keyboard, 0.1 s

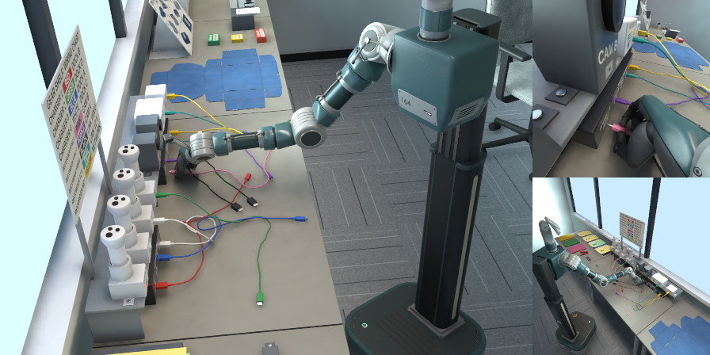R -353 1156 1713, -49 87 -2, -4 0 100, 1, tips 16 34 106, 19 55 108, 7 45 63, -10 43 55, -22 42 51. Base. Camera 1168, -3 57 82, 100 5 0

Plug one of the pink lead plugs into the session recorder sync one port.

> r1 e2 x1 thumb 1 2 -1 index 0 -1 -1
